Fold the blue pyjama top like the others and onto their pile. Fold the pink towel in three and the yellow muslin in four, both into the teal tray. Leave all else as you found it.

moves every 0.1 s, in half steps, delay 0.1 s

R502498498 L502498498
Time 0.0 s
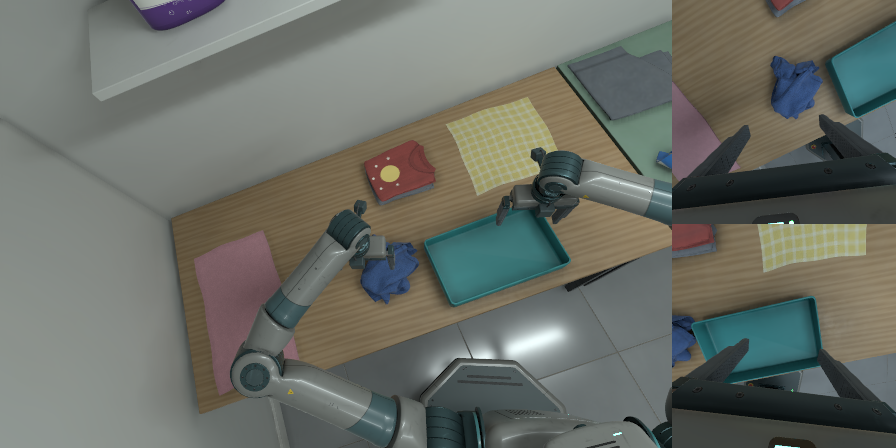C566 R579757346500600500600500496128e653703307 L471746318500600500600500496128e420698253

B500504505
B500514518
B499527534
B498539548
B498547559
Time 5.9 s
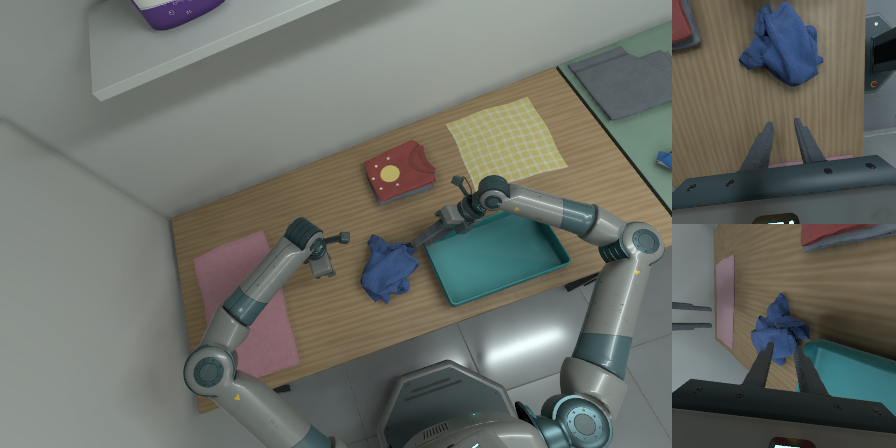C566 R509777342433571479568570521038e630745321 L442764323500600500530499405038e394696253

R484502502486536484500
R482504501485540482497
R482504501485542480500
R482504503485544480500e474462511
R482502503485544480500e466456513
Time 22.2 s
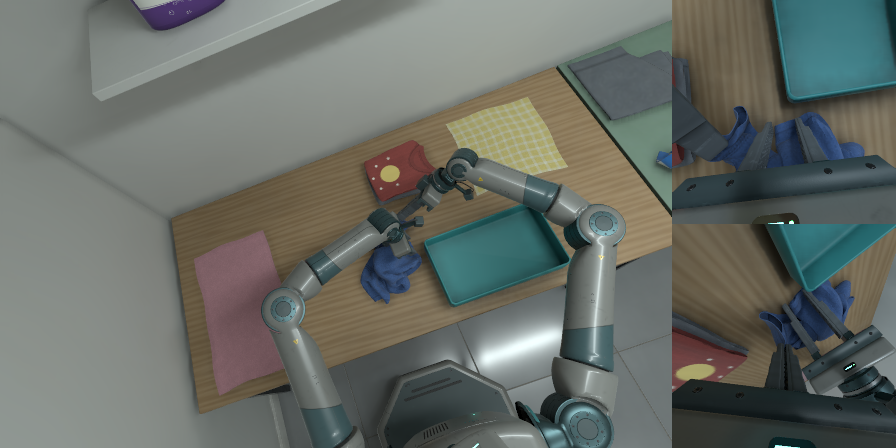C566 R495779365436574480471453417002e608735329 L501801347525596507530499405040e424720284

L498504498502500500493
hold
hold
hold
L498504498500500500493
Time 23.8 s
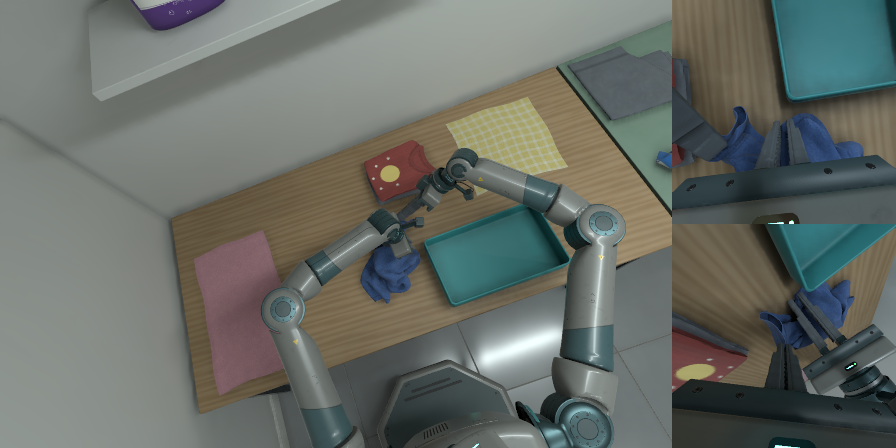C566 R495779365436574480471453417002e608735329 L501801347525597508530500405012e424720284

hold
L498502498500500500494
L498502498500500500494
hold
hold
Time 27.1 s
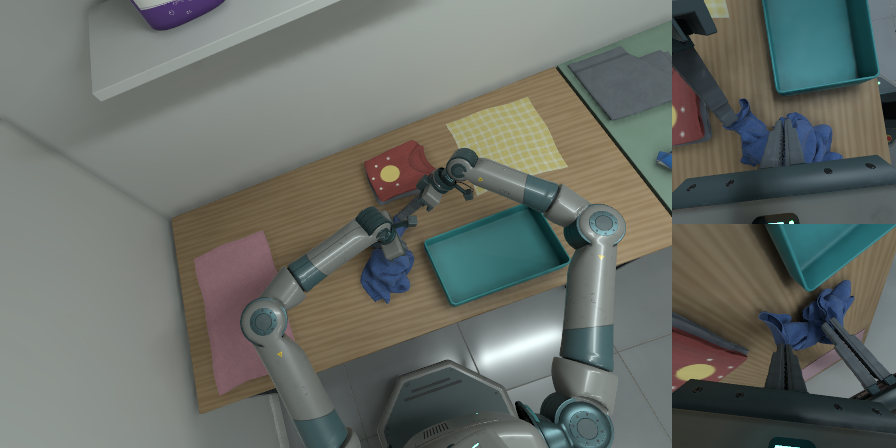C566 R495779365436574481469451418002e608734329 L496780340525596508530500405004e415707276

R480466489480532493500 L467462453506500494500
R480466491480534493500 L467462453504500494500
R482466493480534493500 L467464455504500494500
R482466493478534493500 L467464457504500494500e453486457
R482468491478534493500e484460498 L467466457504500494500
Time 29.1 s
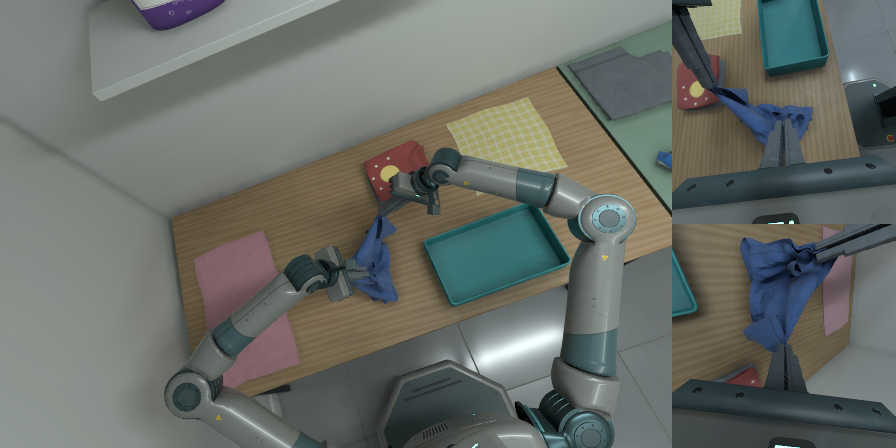C566 R482757360438578495422438511002e600706324 L467756316539589523532510406004e380703239

R493476478476534499500 L458476487508498496500
R495476476476536499500 L458476487508498496500
R497478472478536499500 L458478489
R497478468478536499500 L458478489506500498500
R499478468478534499500 L458478491508498496500
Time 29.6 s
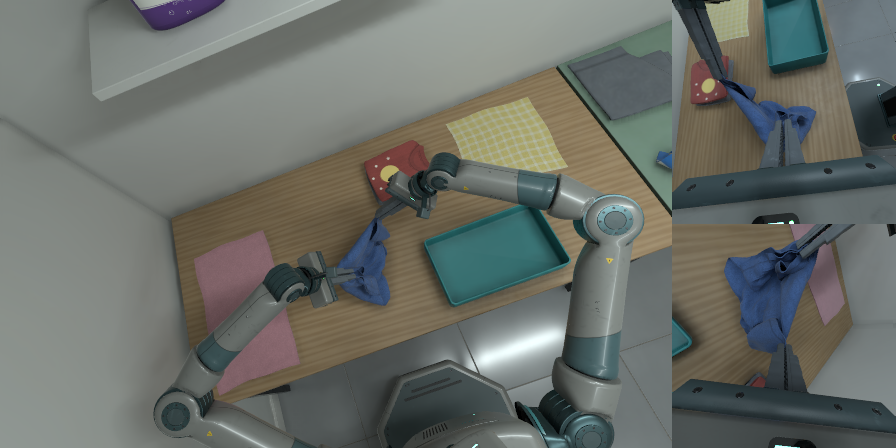C566 R480752356437577498428442539002e601699321 L458752313541587527533514407004e375706231

R499478464476534499500 L458478493508498496500
R499478462476534499500 L456478493508498496500
R501478458476534499500 L456480495508500496500
R501480458478534499500e501452472 L456480497508500496500e483512468
R503480454478534499500 L454480499508500498500
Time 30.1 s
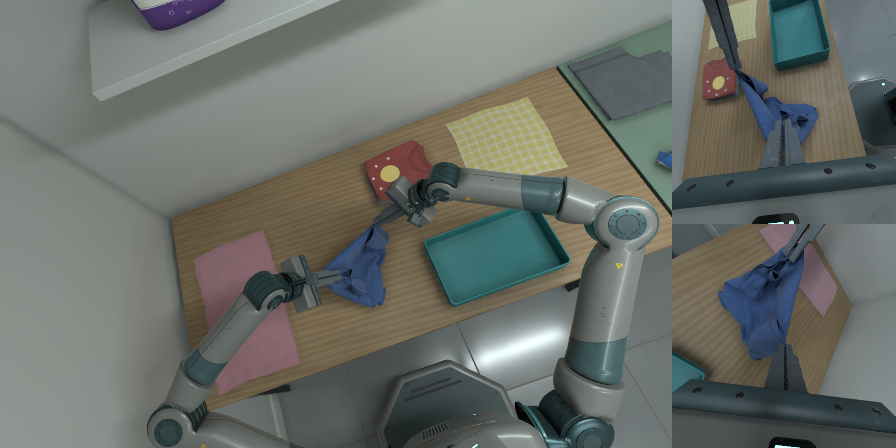C566 R480748349437578501440451563002e602691316 L450748312543584532534518408004e370709223

R503480454478534499500 L454480499508498498500
R505482452476536499500 L454482499508498498500
R505482450476534499500 L454482501508498496500
R505484450476534499500 L454484505506498496500
R505484450476534499500 L452484507506498496500
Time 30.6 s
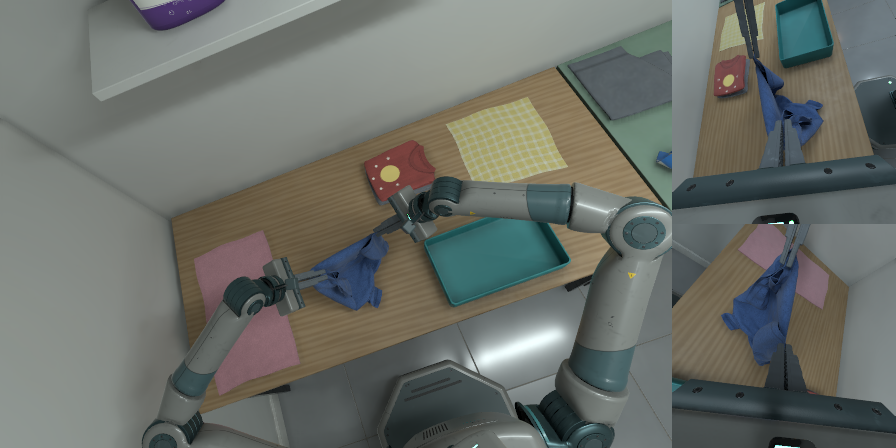C566 R480745340438578504458462582002e602680309 L440745313545581537535522409004e367712217

R507484448476534499500 L452486507506498496500
R507484450478534499500 L454486507508498498500
R507488462484524500500 L468488505506500498500
L482492503
L494496502
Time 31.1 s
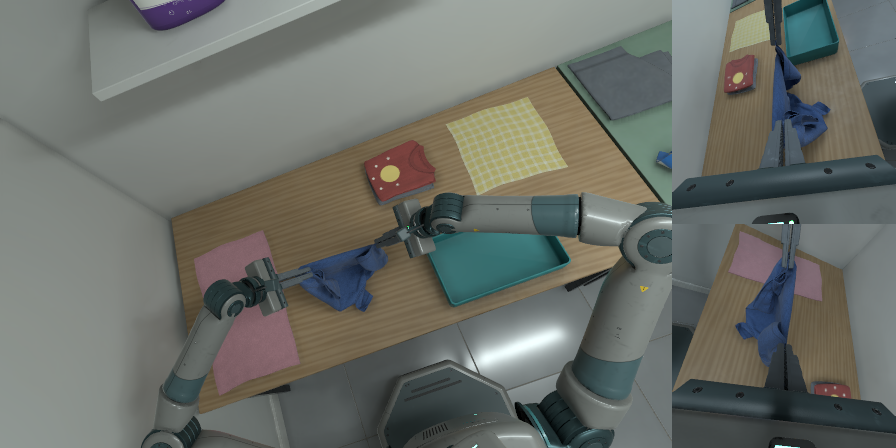C566 R481742331439579506477475594002e602672302 L431742314547579540536524410004e366715214

hold
hold
hold
hold
hold
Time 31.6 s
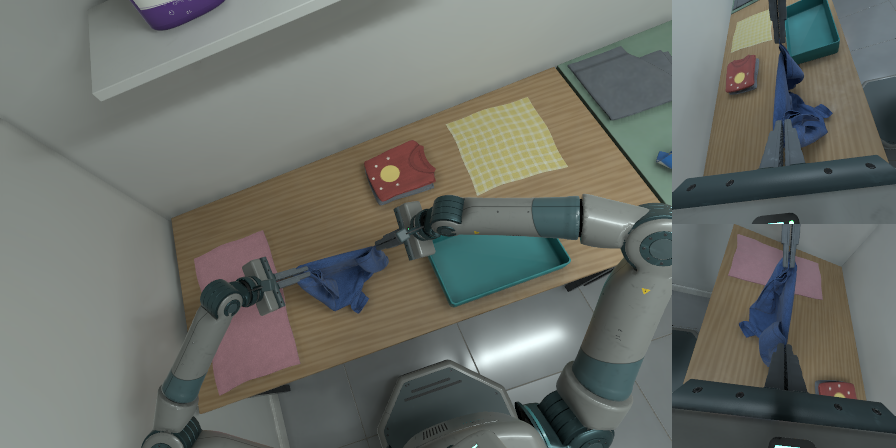C566 R481742330439579505478476594002e602672302 L431742314547579540536524410004e365715214

L504496500
L506496500
R502498498500502500500
hold
hold
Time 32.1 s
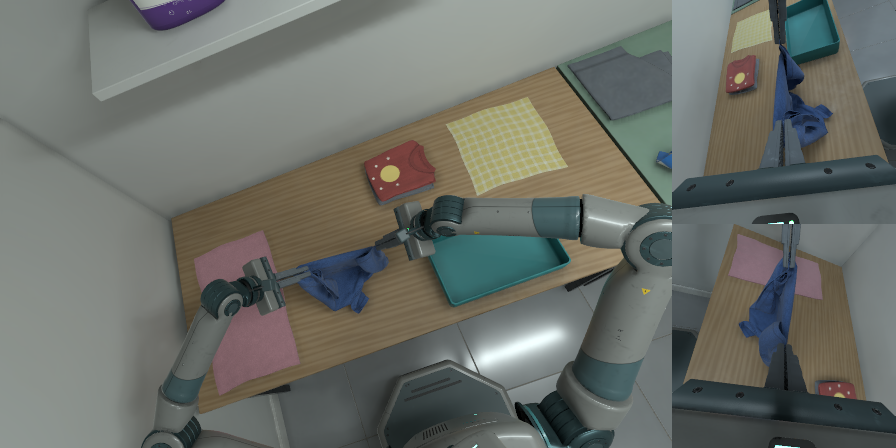C566 R481742330439579506478476595002e602672302 L431742315547579540536524410004e366715214

hold
hold
R504494498 L502494498e502490500
R504484498e498490504 L502484498e502482500
R504470498e498476504 L502470498e502470500
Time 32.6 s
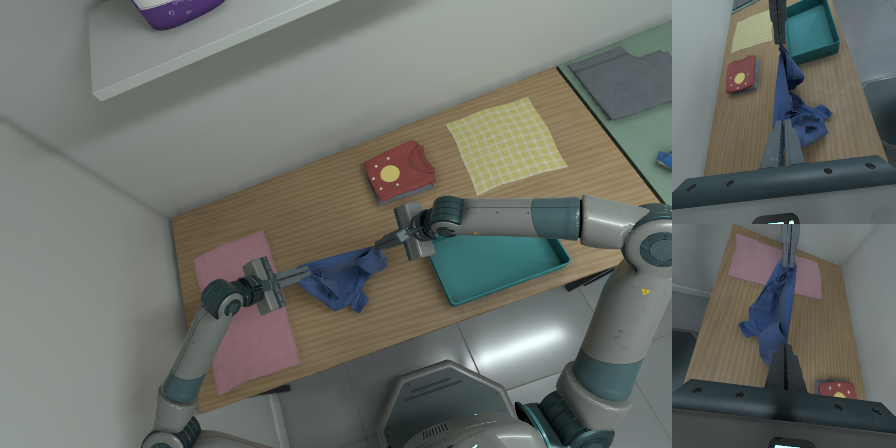C566 R481742330439579506478476595002e602671301 L431742315547579540536524410004e366714214

R504458498e496462504 L502458498e500458502
R502446498e496452504 L502446498e502448504
R502434498e498446502 L502434498e502442504
R502432498e498444502 L502432498e502442506
R504432500e498444502 L502432498e502440506
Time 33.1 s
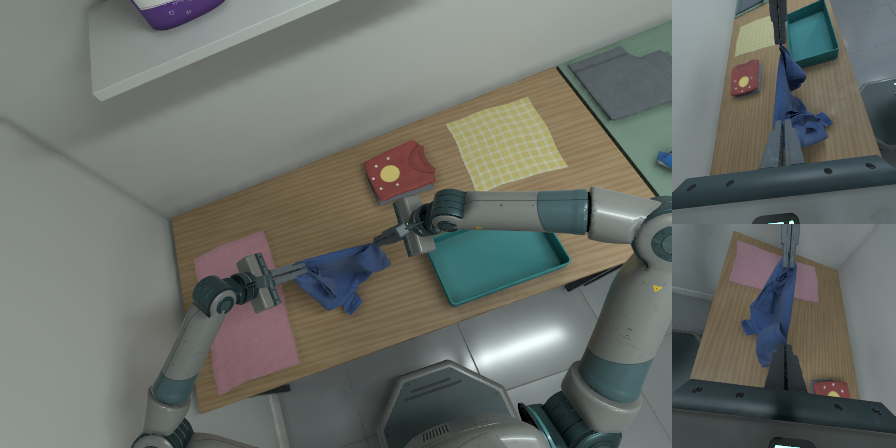C566 R481731330439579506478476595002e602661301 L431731315547579540536524410004e366704214

R504436500e498444502 L502436498e502442504
R502440500e498446504 L502440498e500444504
R502442498e496446504 L502442498e500444504
R502442498e496446504 L502440498e500444504
R502440498e498446504 L502440498e502442504
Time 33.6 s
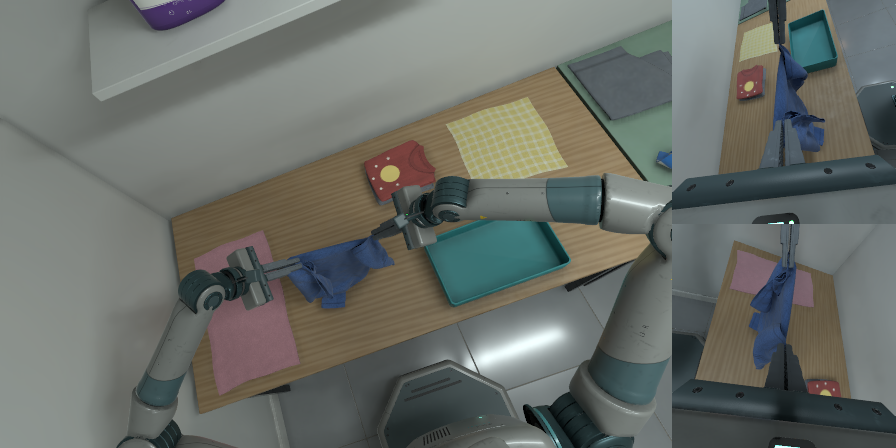C566 R481719330439579506478476595002e602650301 L431719315547579540536524410004e366693214

R504442498e498446504 L502442498e500444504
R504438498e498446504 L504438498e502442504
R504442498e498446504 L504442498e500444504
R504440498e498446504 L502440498e502442504
R502444498e496446504 L502442498e500444504
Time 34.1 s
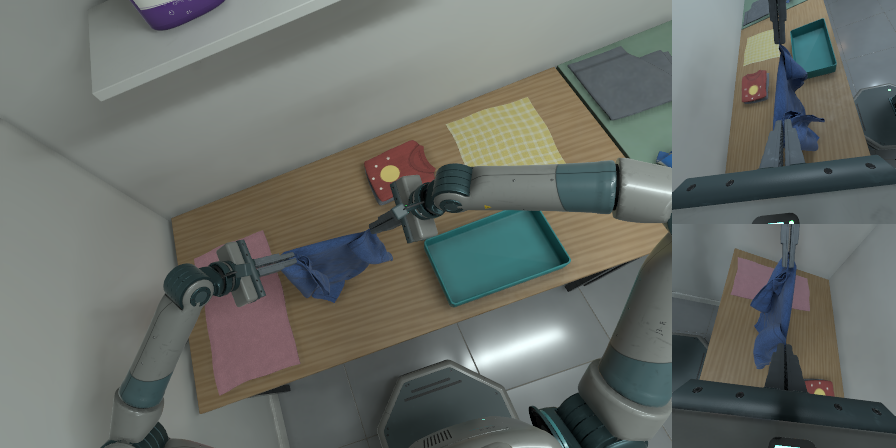C566 R481708330439579506478476595002e602638301 L431708315547579540536524410004e366681214

R502442498e496446504 L502440498e502444504
R502444498e496448504 L502442498e500444504
R504442498e498448504 L502444498e500444504
R504446498e498448506 L502446498e500446504
R504452498e496448508 L502452498e500448502
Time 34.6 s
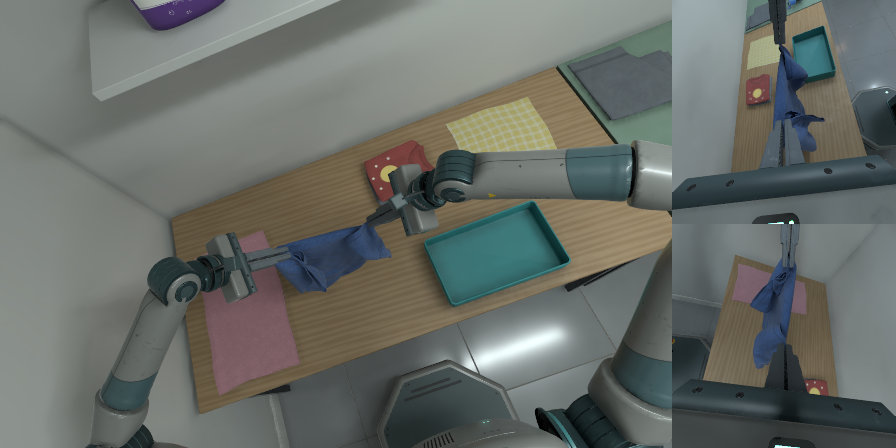C566 R481697330439579506478476595002e602627301 L431697314547579540536524410004e366670214

R504464498e496458508 L504462498e500458502
R502476498
R502488498 L502488500
hold
hold
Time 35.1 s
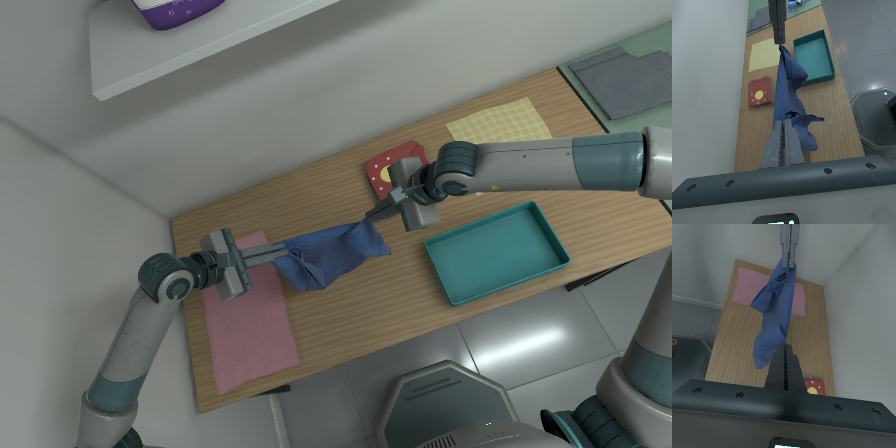C566 R481693330439579506478476595002e602621301 L431693315547579540536524410004e366665214

hold
R504496498
hold
hold
hold
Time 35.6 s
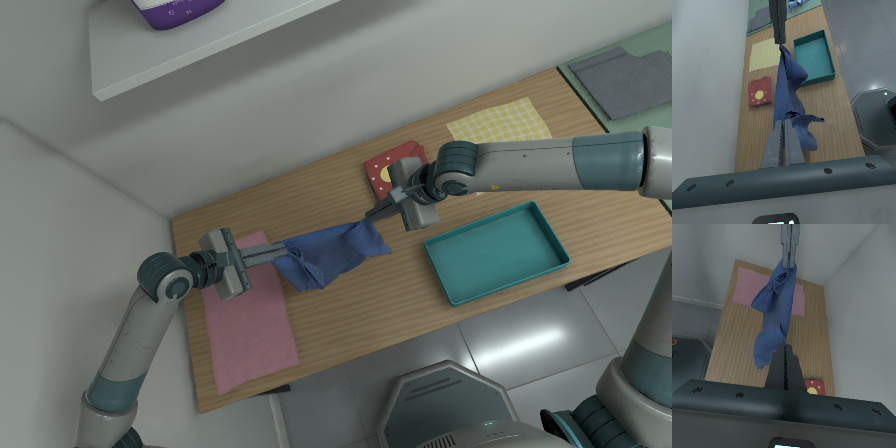C566 R481692330439579506478476595002e602621301 L431692315547579540536524410004e366665214

hold
hold
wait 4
R504496490 L500500488506512506500
R507496482498498498500 L499502480510524510500
R507496476496498498500 L497504472512534512500
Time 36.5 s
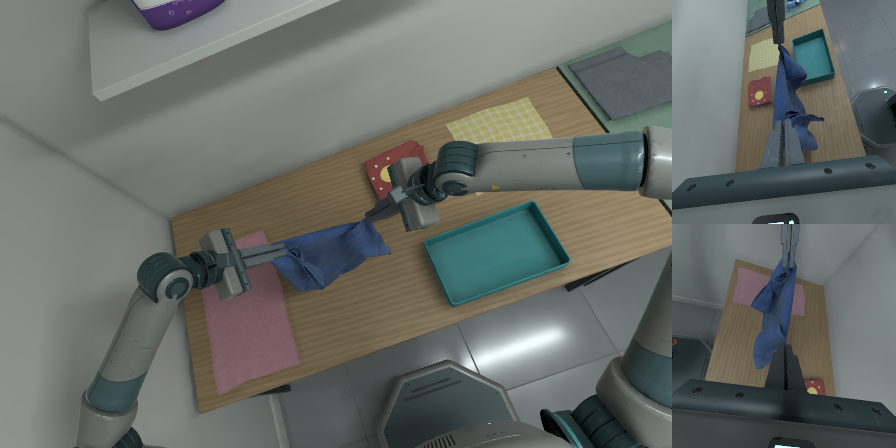C566 R481692330439579506478476595002e602621301 L431693314547579540531527409004e365665213

R507496472494498498500 L497504470512540514500
R507496472494498498500 L495506470512542514500
R507496472494498498500 L495506470514542516500
R507496474494498498500 L495506470514542516500e498506498
R507494474494498498500 L497506470514540516500
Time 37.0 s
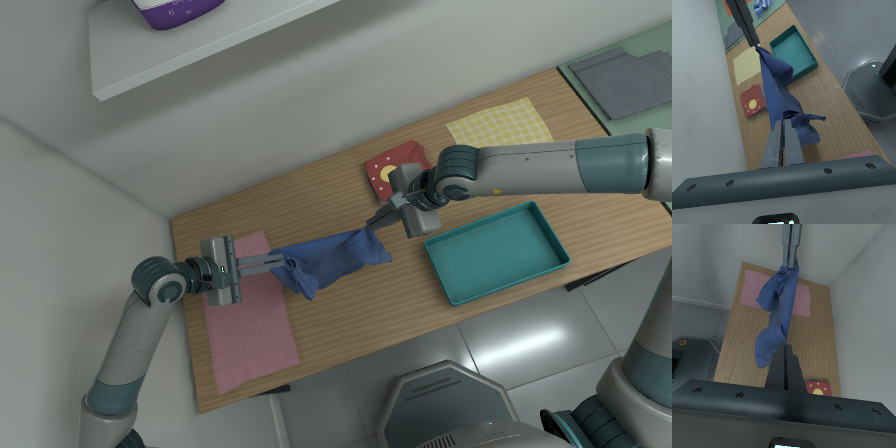C566 R481692324440580502476480595002e603621301 L429694308549580533502537407004e364668212

R507494472494498498500 L497506468512540516500
R507494472494498498500 L497506470512540516500
R507496472494498498500 L495506470512542516500
R507496474494498498500 L495506470514542514500
R507496474494498500500 L495506470514542514500
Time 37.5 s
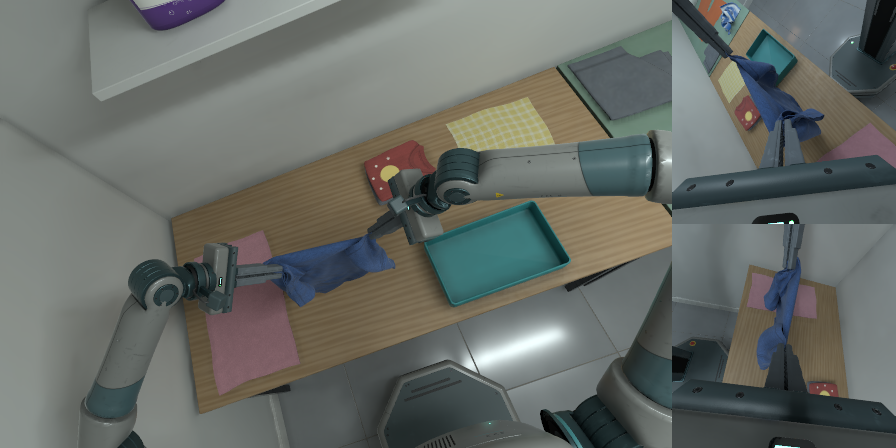C566 R482691319441581498475484595002e603620300 L428696302549583526472543414004e364670211

R507496472494498500500 L495504468514542514500
R507496472494498498500 L497504470512542516500e500500500
R507496472494498498500 L497506470512542516500e500498500
R507496472494498498500 L497506470512542516500
R507496472494498498500 L495506470514542514500
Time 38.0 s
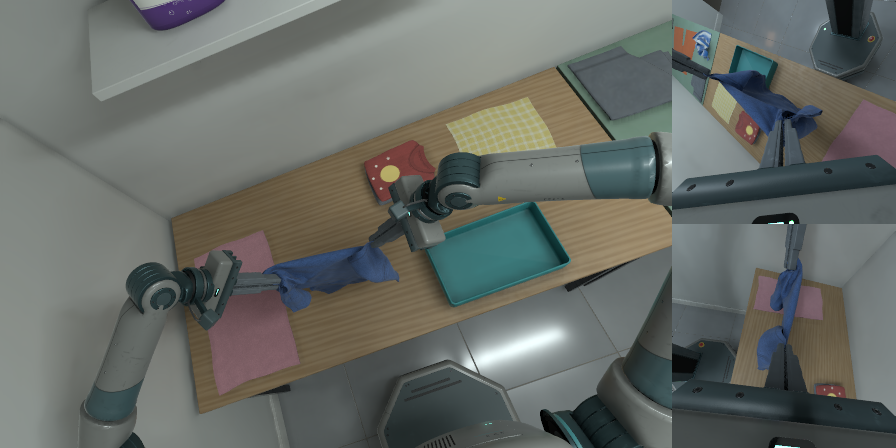C566 R483691314442581494473488596002e604620300 L427697297547586520445546430004e363670210

R507496472494498498500 L495506470514540514500
R507496472494498498500 L495506470514540514500
R507496472494498500500 L497506470514540516500
R507496474494498500500 L497506468512542516500
R507496474494498498500 L497506470512542516500
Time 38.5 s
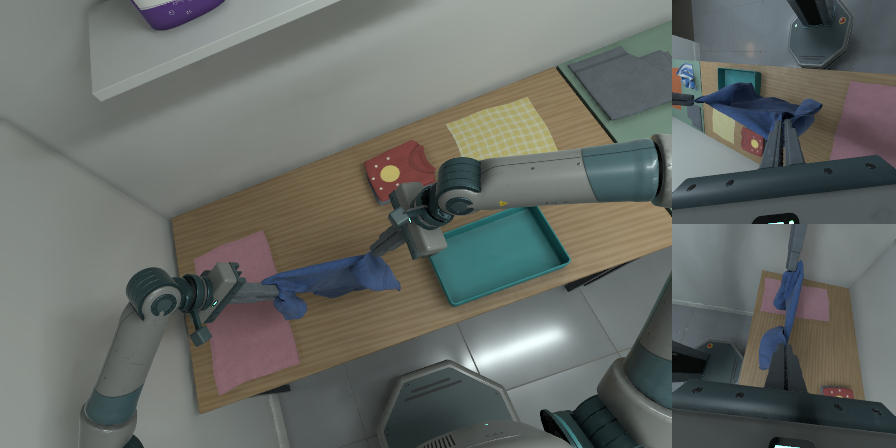C566 R483691309443582490472492596002e604620299 L425699291543589515424545453004e363672209

R507496474494498498500 L495506470512542516500
R507496472494498498500 L495506470514542514500e498500492
R507496472494498498500 L495506470514542514500
R507496472494498498500 L497504470514542514500
R507496472494498498500 L497506470512542516500
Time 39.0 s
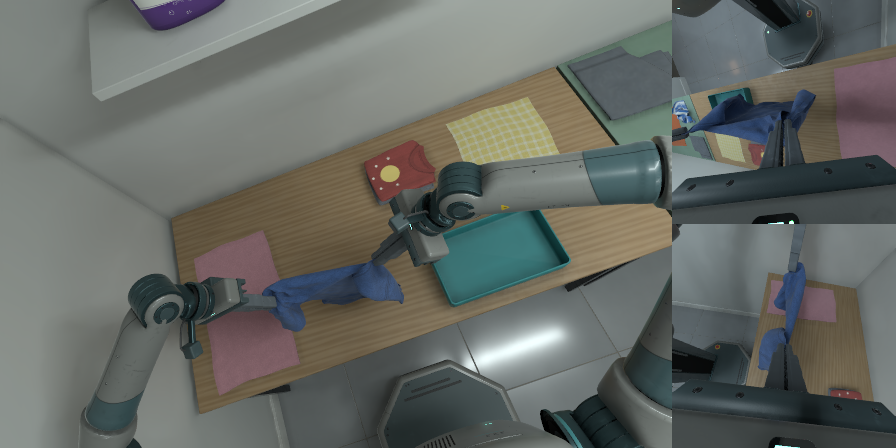C566 R484690304445582486471496596002e604619299 L424701285538592512410540481004e362672208

R507496474494498500500 L497506470512540516500
R507496474494498500500 L497506472512538514500
L497504478510528510500
hold
hold
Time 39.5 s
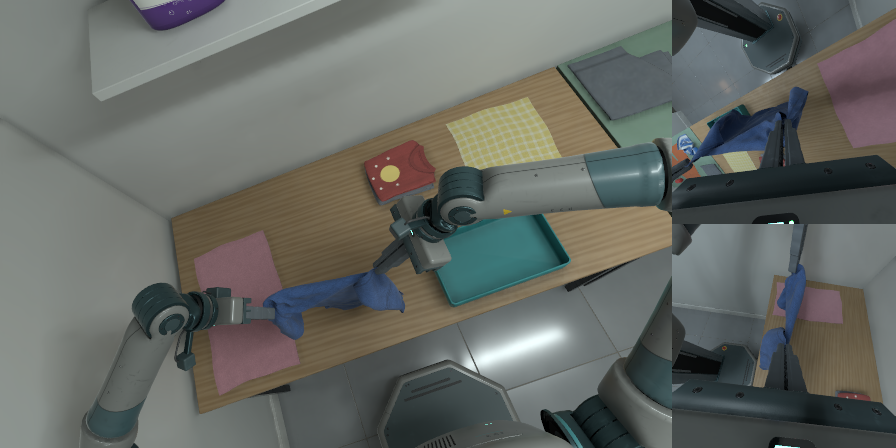C566 R485690300445582483470499595002e605619299 L422702281533594511405532505004e362673206

hold
R504498498 L504498498
hold
hold
hold
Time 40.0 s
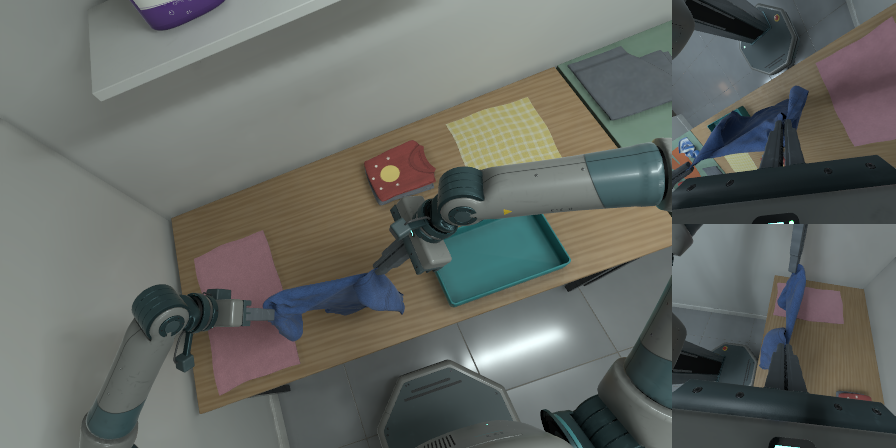C566 R485690300445582483470500595002e605620299 L422702280532594511405532506004e362673206

hold
R504498498 L504498498
hold
hold
hold
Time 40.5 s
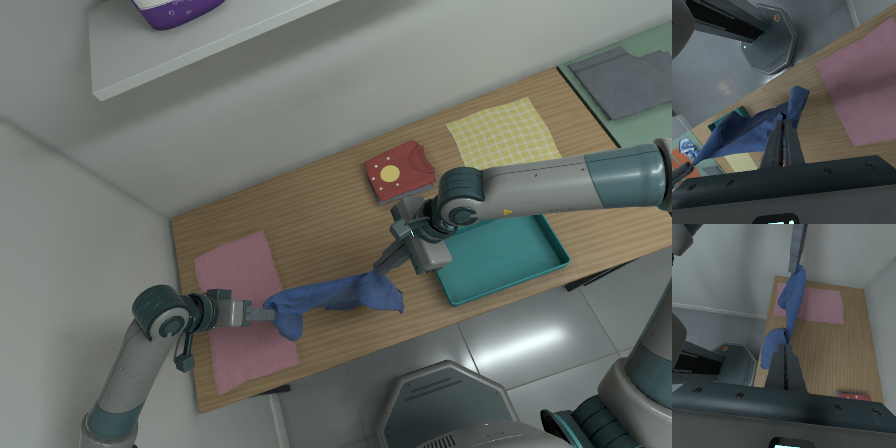C566 R485690300445582483470500595002e605620299 L423702280532594511405532506004e362673206

hold
R504498498
hold
hold
hold
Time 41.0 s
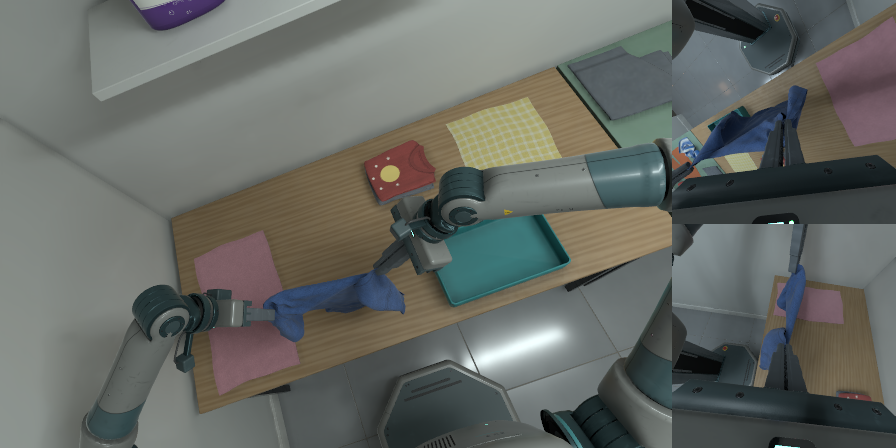C566 R485690300445582483470500595002e605620299 L423702280532594511405532506004e362673206

hold
hold
hold
hold
hold
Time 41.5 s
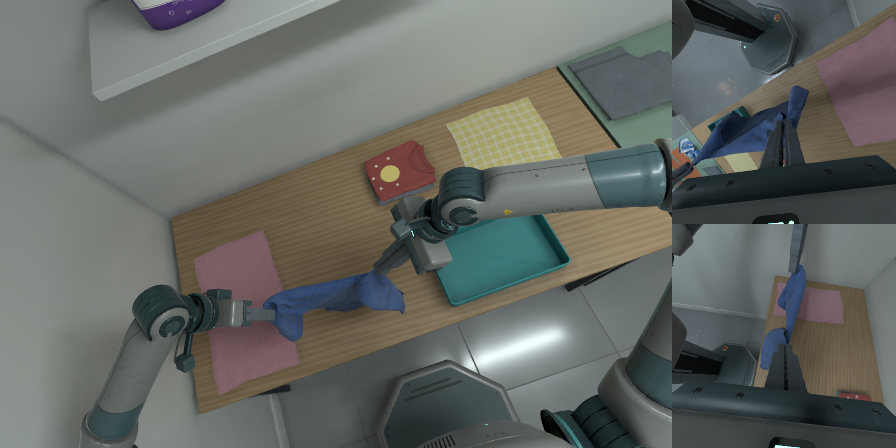C566 R485690300445582483470500595002e605620299 L423702280532594511405532506004e362673206

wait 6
R507492478 L505504478500502506500
R511486456 L507510458498502510500
R514482440 L510516440496502514500
R514478432 L512518432496502514500e497498472
R514480432498500498500 L512520430496500514500
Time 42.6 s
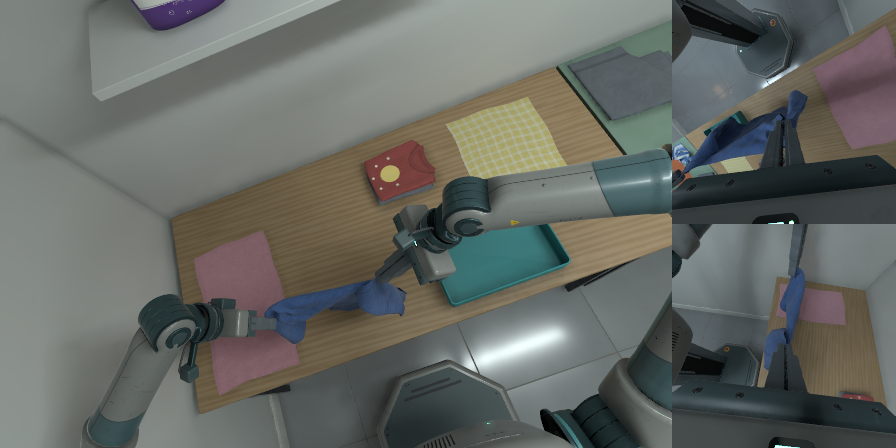C566 R486688293445582483470499595002e607616295 L423705273527596509404526506004e361673202

R514480434 L510520432494500514500
R514482434 L510520434494500514500
R514480434 L510520434494502514500
R514480432 L510520432496502514500
R514480434 L510518434496502514500
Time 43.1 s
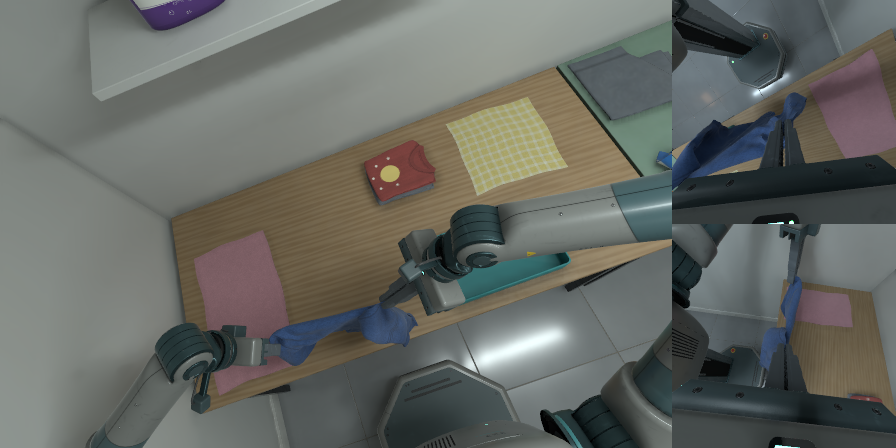C566 R488684280446582483470500595002e608611288 L425709260518598506402517505004e361674197

R511486450 L507514452496500510500
L505506472
L504502488498500504500
hold
hold
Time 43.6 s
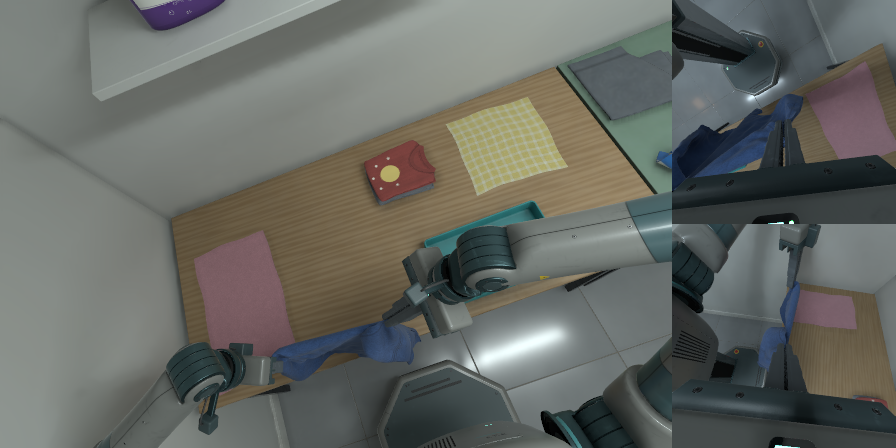C566 R489682274446582482470501595002e609610285 L426711254513599504401513505004e361674195

L502498498
hold
L502498498
hold
R504498500
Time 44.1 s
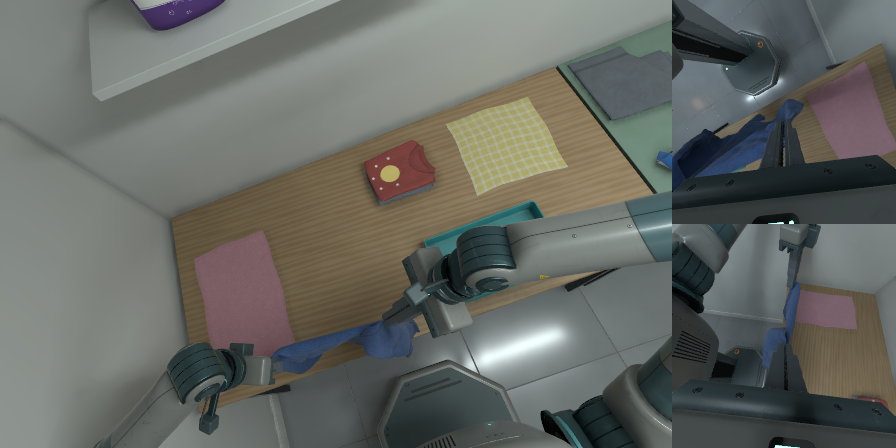C566 R489682274446582482470501595002e609609285 L425711254513599504401513505004e361674195

hold
hold
hold
hold
hold
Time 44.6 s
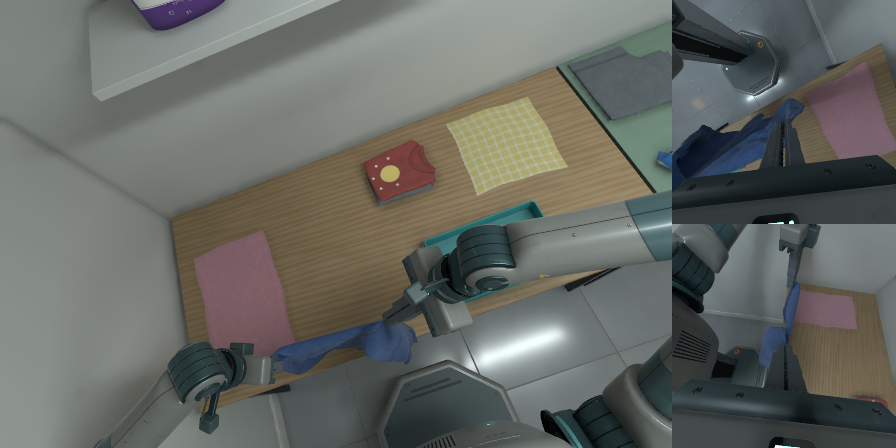C566 R489682274446582482470501595002e609610285 L426711254513599504401513505004e361674195

hold
hold
hold
hold
hold
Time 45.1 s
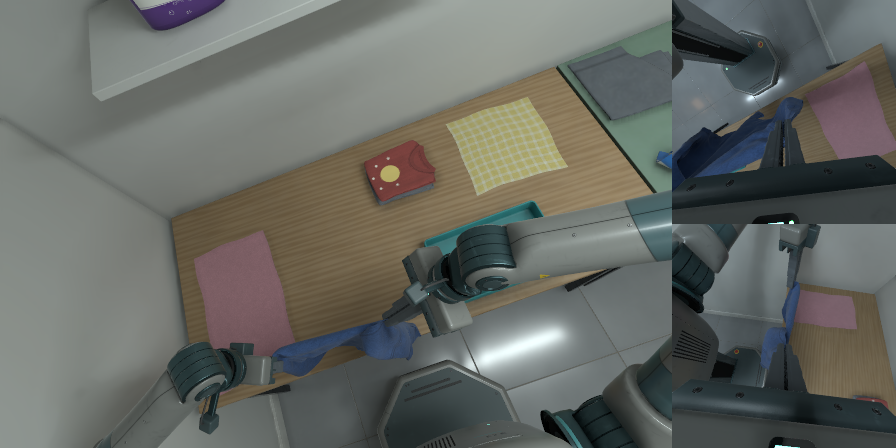C566 R489682274446582482470501595002e609610285 L426711254513599504401513505004e361674195

hold
hold
hold
hold
hold
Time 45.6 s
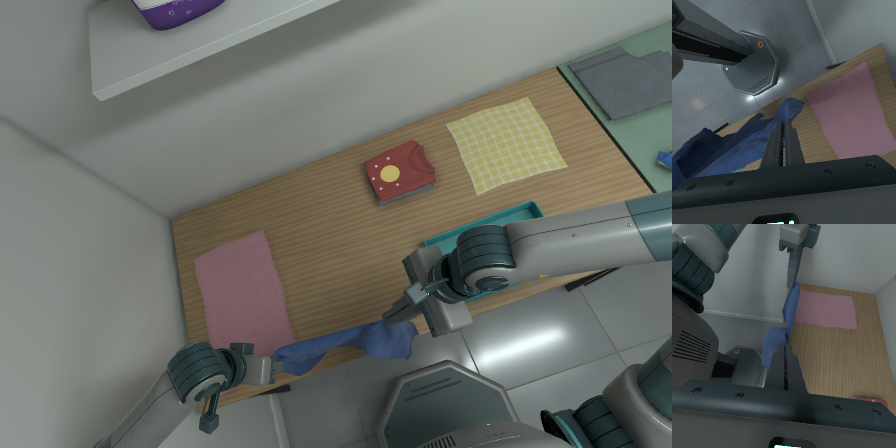C566 R489682274446582482470501595002e609610285 L426711254513599504401513505004e361674195

hold
hold
hold
hold
hold
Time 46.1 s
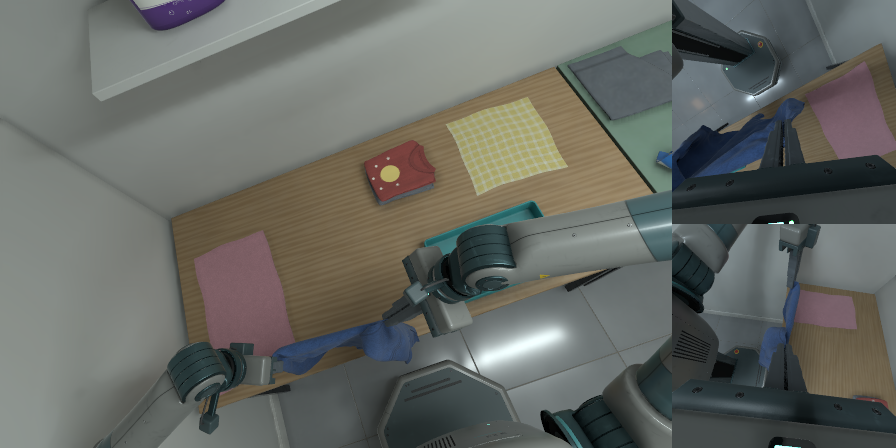C566 R489682274446582482470501595002e609610285 L426711254513599504401513505004e361674195

hold
hold
hold
hold
hold
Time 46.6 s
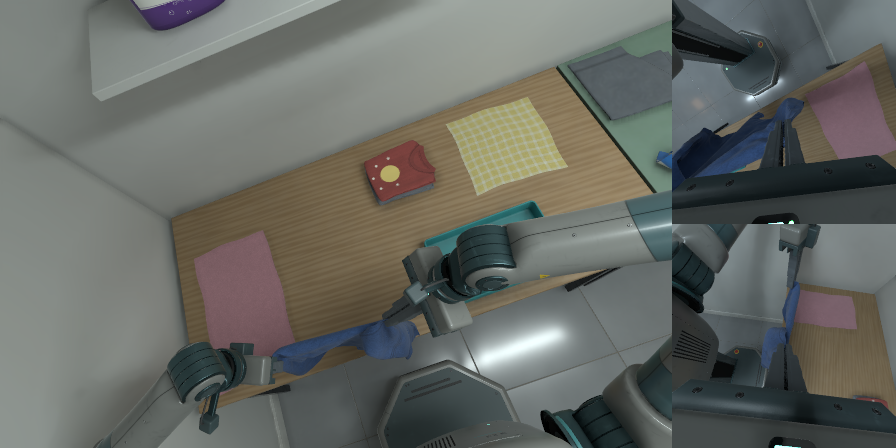C566 R489682274446582482470501595002e609610285 L426711254513599504401513505004e361674195

hold
hold
hold
hold
hold
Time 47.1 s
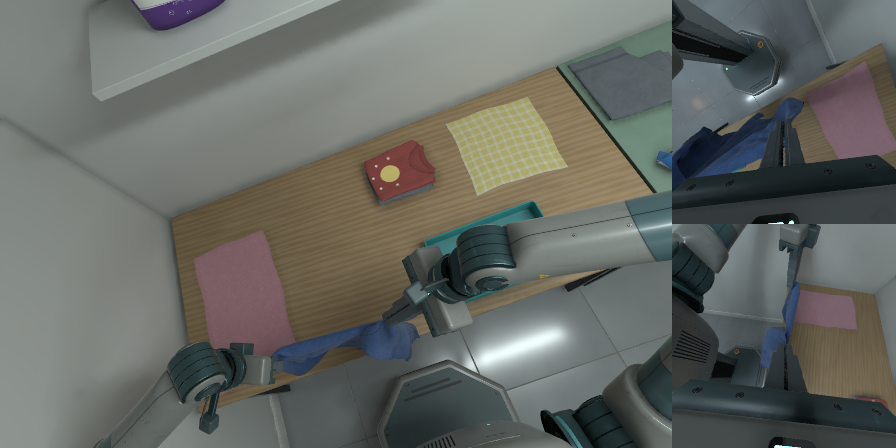C566 R489682274446582482470501595002e609610285 L426711254513599504401513505004e361674195

hold
hold
R498522514 L498526512500496500500
R493548530 L493554528498492500500e496518506
R489568544 L487576542498490500500e496524510
R484574554 L485580552500490500500
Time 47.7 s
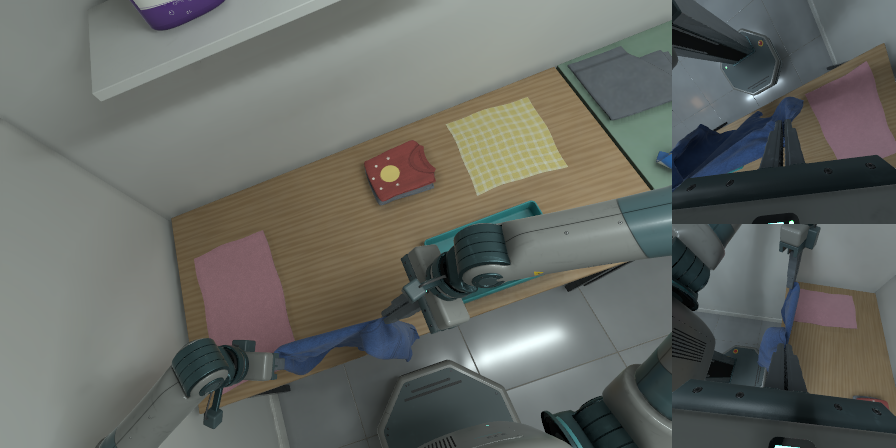C566 R488688277446582482470501595002e607611288 L424718257514599504401514502004e360676196

R482574560 L484580556500490500500
R482574564 L484576558500488500500
R482572572504502502500 L482572560500488500500
R480570579508504502500 L480568565500488500500
R478568587510504502500 L478564571500488500500
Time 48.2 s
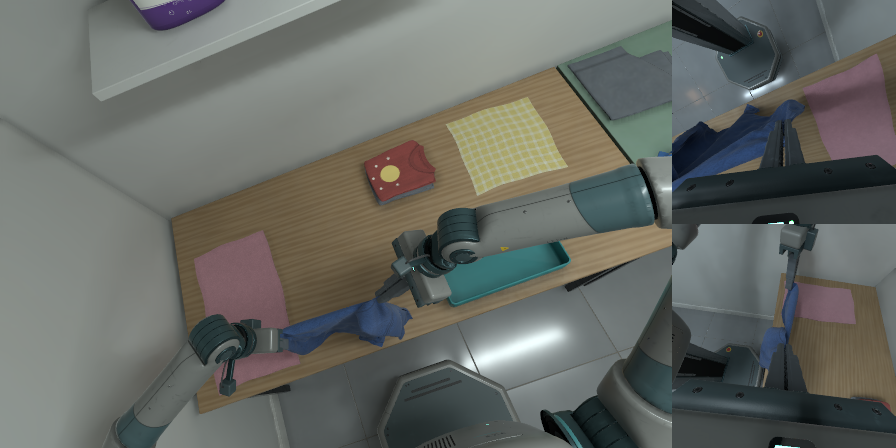C566 R483703291445582483470500595002e600617298 L421733269514599503401515494004e360682201

R473566595510504504500 L478560575502488500500
R469564603510504504500e462548553 L476558579502486498500e505516544
R469564609510504504500e460552555 L476556583502486498500
R469564611510504504500e458556553 L474554583500486498500
R469564613512504504500e459558551 L474554583500488500500
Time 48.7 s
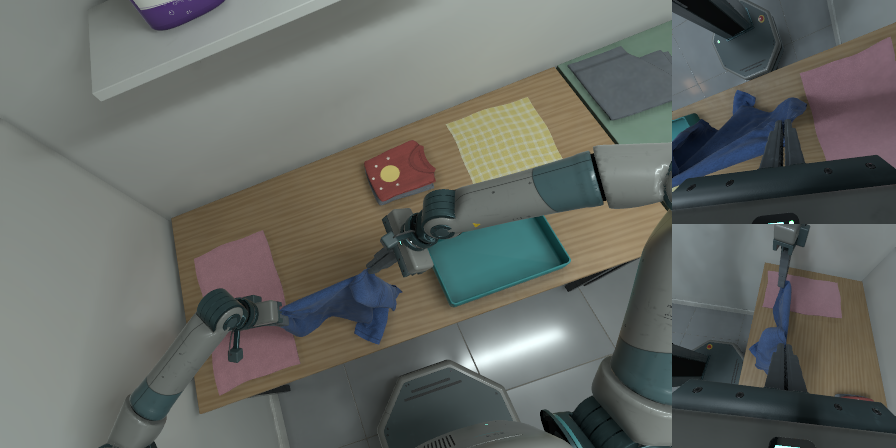C566 R477716312443582489472493596002e592626308 L416745285516599504402516486004e361685210

R469566609512504504500e459562551 L474554581500488498500
R469568607512504502500e459564549 L476556579500488498500
R469574603510504502500e457568549 L478558577502486498500
R471576601510504504500e457574547 L478560573504486500500
R471582601510504504500e459578547 L478562571506486500500
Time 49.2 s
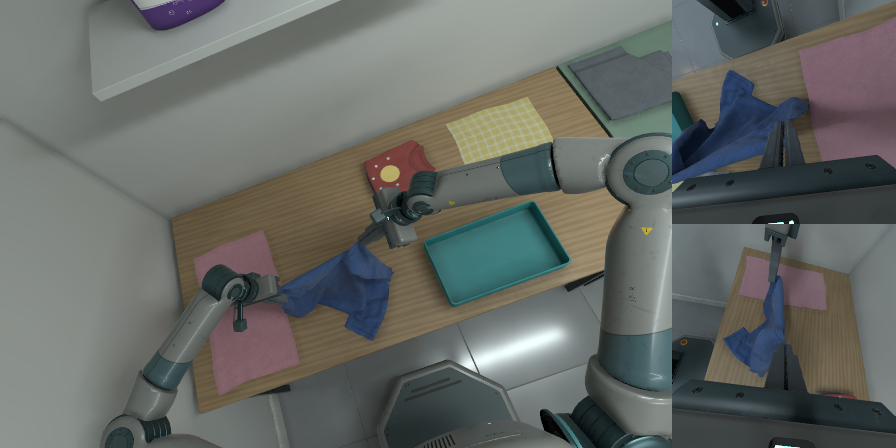C566 R470731333442581495474487596002e585639318 L411757301517598505404518478004e363690220

R471584599510504504500e459586547 L478564569506486500500
R471588599510504504500 L480566569504486500500
R471590597510504504500 L480566569504486500500
R473592595510504504500 L480566567504486498500
R473590591510504502500 L480564563506486498500
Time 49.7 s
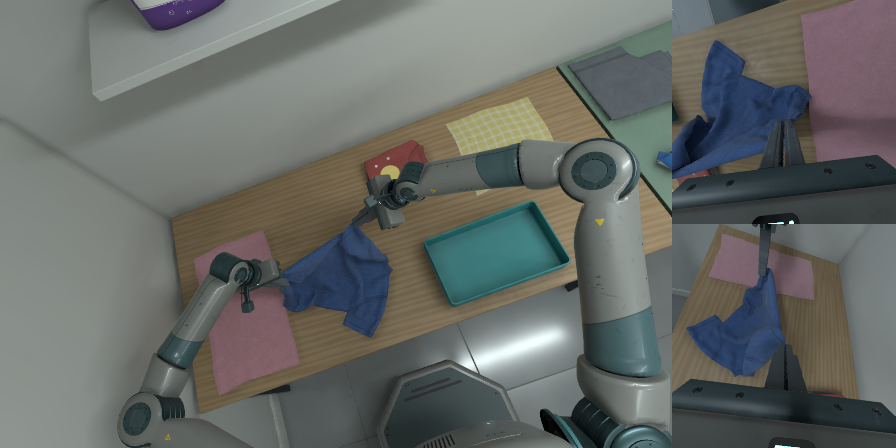C566 R464749353440580501476481595002e577657326 L406771316518598509407519470004e366696229

R476588587510504502500 L482560560506486498500
R476586581508506502500 L484556554506486500500
R478586575508504504500 L485552552504486500500
R480586571508504504500 L487550550504486498500
R482584568508504504500 L487548546504488496500
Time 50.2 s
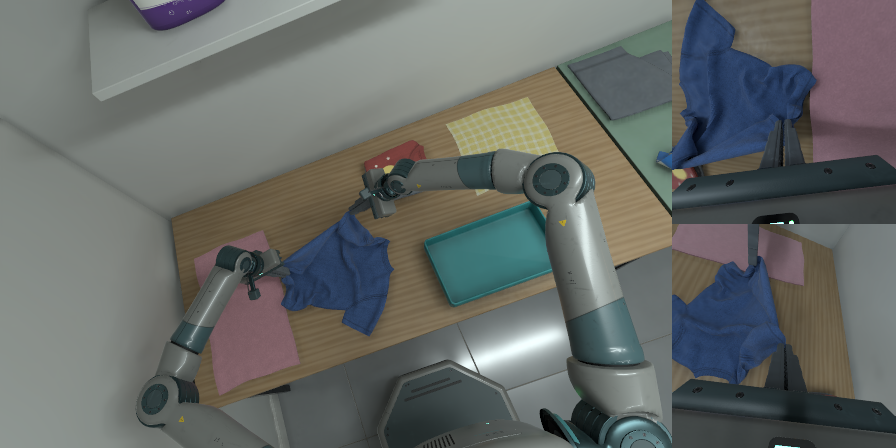C566 R459767369439579506478476594002e570676331 L402783327518597513410522462004e370702236

R482582566508504502500 L487546544506488496500e519528533
R482580562508504502500 L487544540506486496500e519528533
R484578560508504502500 L489544540504486498500e521526531
R486580556 L489540538504486498500e521528531
R486578554506504504500 L491540536504486498500e521528529
